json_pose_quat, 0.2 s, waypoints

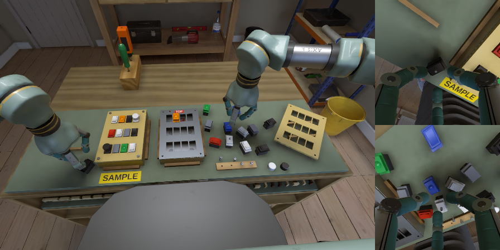R 482 -192 111, 0 0 -100, -87 -50 0, 32, tips 0 -24 146, 21 12 146, -21 12 147. L 374 303 94, 0 0 -100, 89 -46 1, 38, tips 0 27 147, 23 -13 146, -23 -14 147. Base. Head -4 52. Camera 101 -4 577, 61 -4 -79, -7 -100 0
{"right": {"position": [0.482, -0.192, 0.111], "rotation": [0.002, -0.866, 0.499, -0.001], "gripper": 0.032, "thumb": [0.000, -0.024, 0.146], "index": [0.021, 0.012, 0.146], "middle": [-0.021, 0.012, 0.147]}, "left": {"position": [0.374, 0.303, 0.094], "rotation": [0.003, 0.854, 0.519, 0.001], "gripper": 0.038, "thumb": [0.000, 0.027, 0.147], "index": [0.023, -0.013, 0.146], "middle": [-0.023, -0.014, 0.147]}, "base": [0.000, 0.000, 0.000], "head": [-0.067, 0.909]}

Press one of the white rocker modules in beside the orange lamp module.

{"right": {"position": [0.471, -0.227, 0.096], "rotation": [0.002, -0.889, 0.457, -0.001], "middle": [-0.021, 0.012, 0.146]}, "left": {"position": [0.374, 0.302, 0.095], "index": [0.024, -0.014, 0.146], "middle": [-0.023, -0.014, 0.146]}}
